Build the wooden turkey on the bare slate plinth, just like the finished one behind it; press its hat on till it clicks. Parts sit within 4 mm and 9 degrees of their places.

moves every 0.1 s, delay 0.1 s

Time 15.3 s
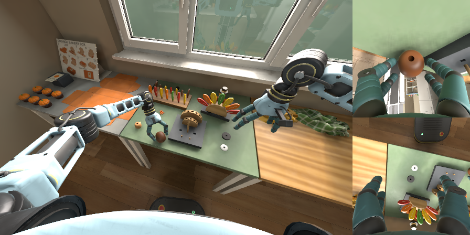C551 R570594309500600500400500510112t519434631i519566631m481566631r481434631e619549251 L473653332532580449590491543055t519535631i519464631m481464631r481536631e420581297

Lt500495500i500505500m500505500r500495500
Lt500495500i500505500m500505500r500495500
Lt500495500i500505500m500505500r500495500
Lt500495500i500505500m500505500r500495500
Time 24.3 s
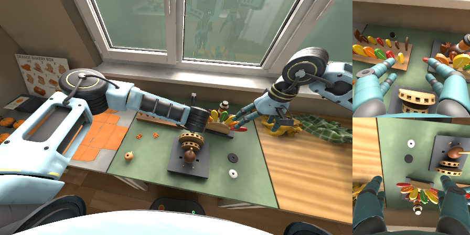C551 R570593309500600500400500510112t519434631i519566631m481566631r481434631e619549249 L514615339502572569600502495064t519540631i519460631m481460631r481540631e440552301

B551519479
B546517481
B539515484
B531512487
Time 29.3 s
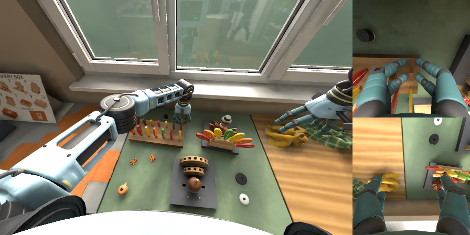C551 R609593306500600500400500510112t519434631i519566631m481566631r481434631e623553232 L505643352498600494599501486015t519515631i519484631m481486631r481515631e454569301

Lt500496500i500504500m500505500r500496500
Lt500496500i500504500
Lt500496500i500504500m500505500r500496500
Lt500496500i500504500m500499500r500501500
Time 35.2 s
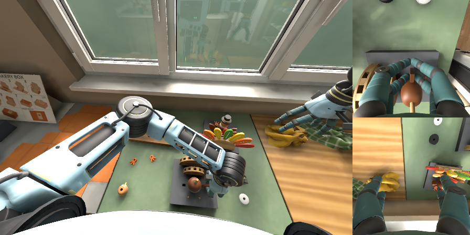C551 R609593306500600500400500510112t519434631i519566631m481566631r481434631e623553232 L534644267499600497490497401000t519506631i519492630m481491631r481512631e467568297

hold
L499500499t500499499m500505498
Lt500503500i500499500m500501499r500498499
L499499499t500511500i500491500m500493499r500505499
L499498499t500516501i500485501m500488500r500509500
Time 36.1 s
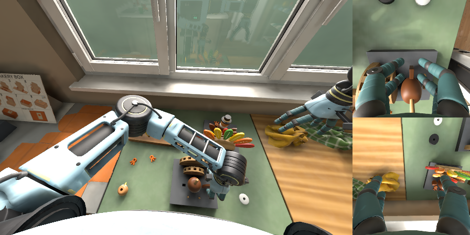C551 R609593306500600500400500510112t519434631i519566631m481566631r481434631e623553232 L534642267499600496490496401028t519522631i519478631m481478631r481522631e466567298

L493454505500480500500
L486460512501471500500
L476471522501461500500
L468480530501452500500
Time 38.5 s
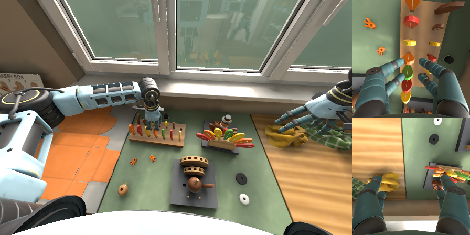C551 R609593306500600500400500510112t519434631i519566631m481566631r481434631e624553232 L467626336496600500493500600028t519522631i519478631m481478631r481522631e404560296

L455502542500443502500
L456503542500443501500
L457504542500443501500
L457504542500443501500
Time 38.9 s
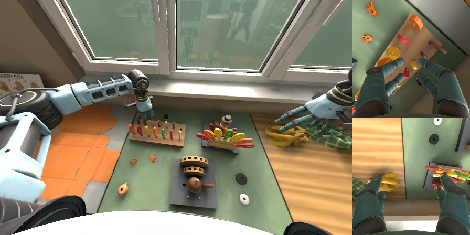C551 R609593306500600500400500510112t519434631i519566631m481566631r481434631e624553232 L455627347495600497443500582028t519522631i519478631m481478631r481522631e403561296

L460505539500446501500
L464507535500451500500
L472512526500460500500
L480517518500469500500
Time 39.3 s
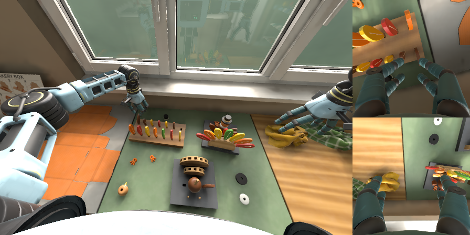C551 R609593306500600500400500510112t519434631i519566631m481566631r481434631e624553232 L442629360498600493406500533028t519522631i519478631m481478631r481522631e407563297

L488520510501480501500
L494519504501489501500
L498515501
L499510500
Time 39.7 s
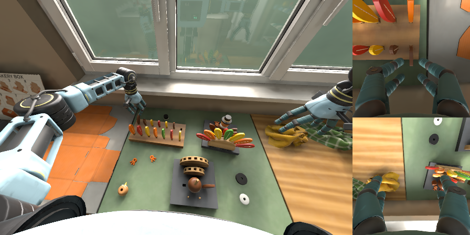C551 R609593306500600500400500510112t519434631i519566631m481566631r481434631e624553232 L439635363499600493401500516028t519522631i519478631m481478631r481522631e409565298

L500506499
L500504499
hold
L499501499
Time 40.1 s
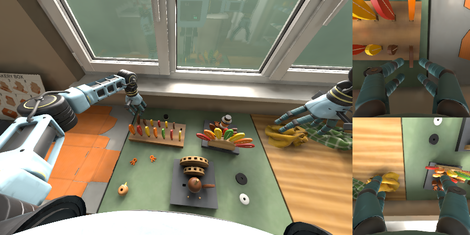C551 R610593306500600500400500510112t519434631i519566631m481566631r481434631e624553232 L439637363498600493401500516028t519522631i519478631m481478631r481522631e410566298

hold
hold
L499509498501500499500t500494500i500506500m500505500r500495500
L500517497
L500521497501499499500t500494500i500506500r500495500
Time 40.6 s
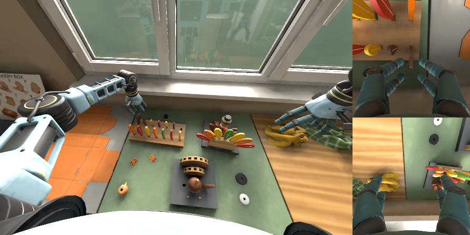C551 R609593306500600500400500510112t519434631i519566631m481566631r481434631e624553232 L439637363499600494401500516026t519521631i519479631m481479631r481521631e410566298

L500518498t500494500i500506500m500505500r500495500
L499512498t500494500i500506500m500505500r500495500
Lt500494500i500506500m500505500r500495500
Lt500494500i500506500m500505500r500495500
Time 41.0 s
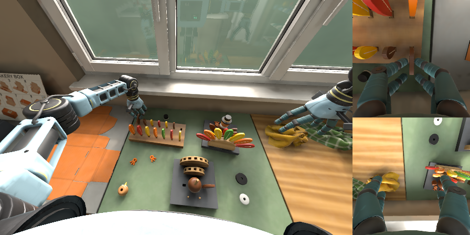C551 R609593306500600500400500510112t519434631i519566631m481566631r481434631e624553232 L439643363499600494401500515010t519513631i519487631m481485631r481515631e410569298

Lt500499499i500501499m500505500r500495500
Lm500505500r500495500
Li500501499m500505500r500495500
Lm500505500r500495500
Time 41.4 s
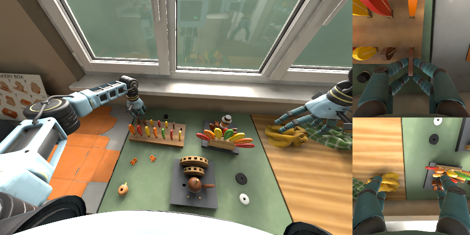C551 R609593306500600500400500510112t519434631i519566631m481566631r481434631e624553232 L439644363499600494401500515007t519511631i519488631m481491631r481509631e410569298

Lt500497499i500506498m500504498r500496498
Lt500491497i500514494m500511494r500488494
Lt500486494i500521490m500519489r500481489
Lt500486493i500522488m500519488r500480488
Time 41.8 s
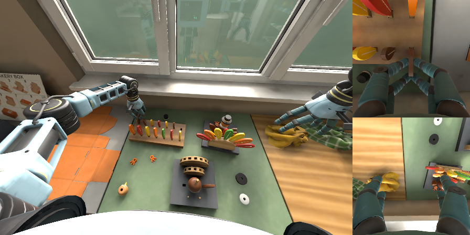C551 R609593306500600500400500510112t519434631i519566631m481566631r481434631e624553232 L439644363499600494401500515005t519510631i519489631m481494631r481506631e410569297

Lt500486493m500519488
Lm500519489
hold
L500498499
L500492500
L500482500500501500500e498489500
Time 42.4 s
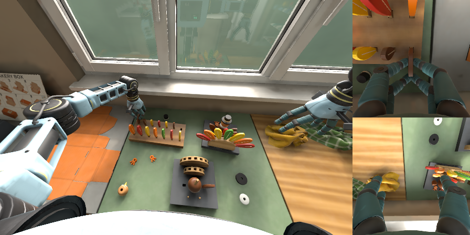C551 R609593306500600500400500510112t519434631i519566631m481566631r481434631e624553232 L439644363499600494401500515003t519509630i519490631m481495630r481505630e410569297

L499464500500505500500
L499446500501510500500
L500430500500519500500
L500423498500527500500
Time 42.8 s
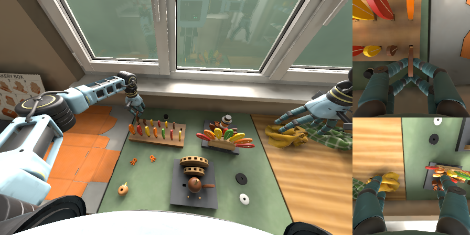C551 R609593306500600500400500510112t519434631i519566631m481566631r481434631e624553232 L440636363499600495402500519003t519509630i519490631m481495630r481505630e408565297

L504429492500536500500
L508441485500542500500
L513458476500548500500
L517472469500552499500
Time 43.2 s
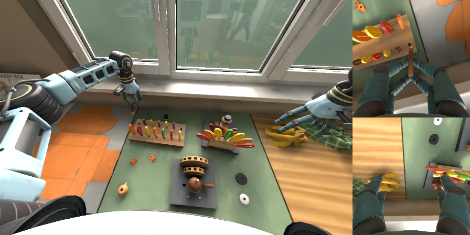C551 R609593306500600500400500510112t519434631i519566631m481566631r481434631e624553232 L440614362498600496413500550003t519509630i519490631m481495630r481505630e405556296

L521485464500555499500
L523494461500556499500
L524501459500557499500
L525505458500557499500e488500491
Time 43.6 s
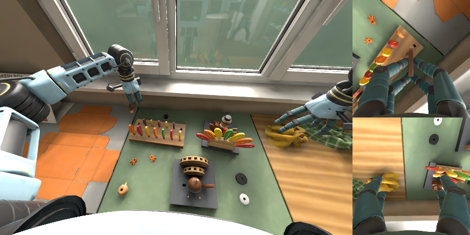C551 R610593306500600500400500510112t519434631i519566631m481566631r481434631e624553232 L447607351496600499460499591003t519509630i519490631m481495630r481505630e399554293

L525508457500557499500
L526510456500556499500
L526513455499556500500
L527514455499556500500
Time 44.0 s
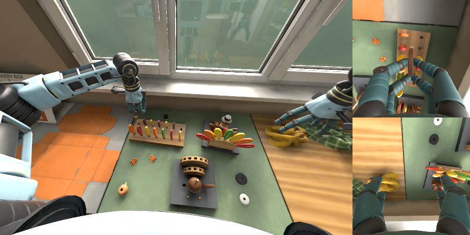C551 R609593306500600500400500510112t519434631i519566631m481566631r481434631e624553232 L454609340497600501511499599003t519509630i519490631m481495630r481505630e396554291

L527515455499556499500
L527516455499556499500
L526516455499556499500
L526516455499556499500e505503504
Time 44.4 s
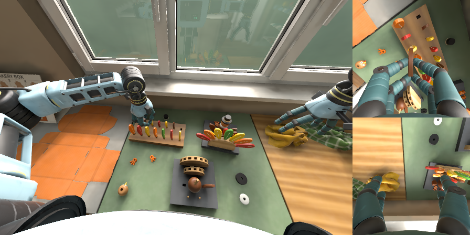C551 R609593306500600500400500510112t519434631i519566631m481566631r481434631e624553232 L464614325498600503571499570003t519509630i519490631m481495630r481505630e395556290

L526516455499556499500
L526515456499556500500
L527515455499556500500
L527515455499556500500
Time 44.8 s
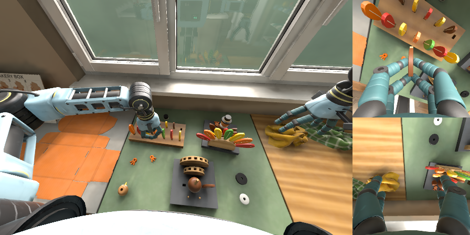C551 R609593306500600500400500510112t519434631i519566631m481566631r481434631e624553232 L471618313499600503597500525003t519509630i519490631m481495630r481505630e397557292

L527515455499556500500
L526515455499556500500
L526515455499556500500
L526516456499556500500e530506515
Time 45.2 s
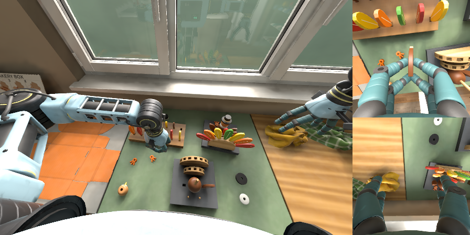C551 R609593306500600500400500510112t519434631i519566631m481566631r481434631e624553232 L479623299500600502594501466003t519509630i519490631m481495630r481505630e403559296

L526515456499556500500
R499499499 L526515456499556500500
L526515456499555500500
L525516457499553500500
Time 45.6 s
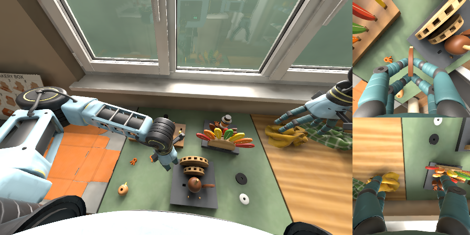C551 R609593306500600500400500510112t519434631i519566631m481566631r481434631e624553232 L488628286500600501558501419003t519509630i519490631m481495630r481505630e413561300

L522516461499548500500
L519516467500540500500
L513515476500530500500
L509514484500520499500
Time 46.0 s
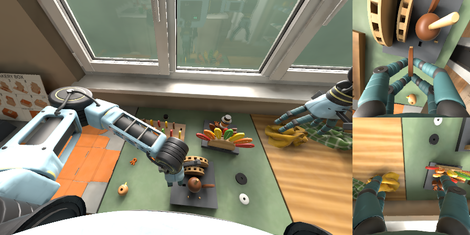C551 R609593306500600500400500510112t519434631i519566631m481566631r481434631e623553232 L495633274500600500509500400003t519509630i519490631m481495630r481505630e426564304

L504511491
L501507496
L499505498
L499503499
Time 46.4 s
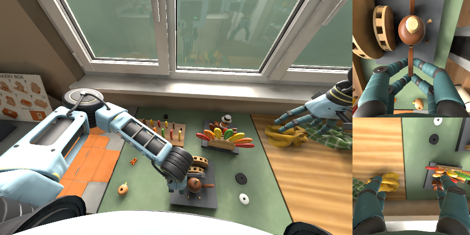C551 R609593306500600500400500510112t519434631i519566631m481566631r481434631e623553232 L497637270500600500491500400003t519509630i519490631m481495630r481505630e431566304

hold
hold
hold
L499500499500500500500
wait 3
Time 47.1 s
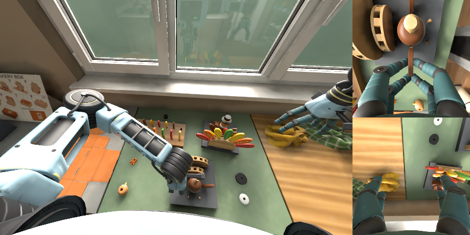C551 R609593306500600500400500510112t519434631i519566631m481566631r481434631e623553232 L497638270500600500491500400003t519509630i519490631m481495630r481505630e431567304

L499500500
hold
L500501500
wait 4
L498501500500501500500
L498503501500502500500
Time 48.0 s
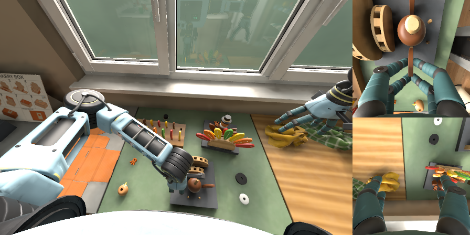C551 R609593306500600500400500510112t519434631i519566631m481566631r481434631e623553232 L498638270500600500491500400003t519509630i519490631m481495630r481505630e431567304

L498504501
L499505500500502500500
L499506499
L499507499
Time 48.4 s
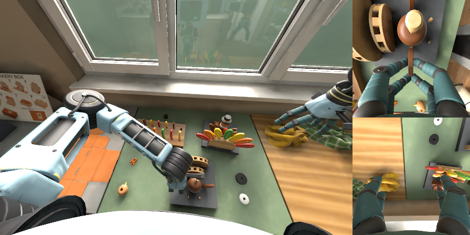C551 R609593306500600500400500510112t519434631i519566631m481566631r481434631e623553232 L497640270500600500489500401003t519509630i519490631m481495630r481505630e431567304

L499509498501500500500
L500510498502500501500
L500510498503500501500
L500510498503500501500
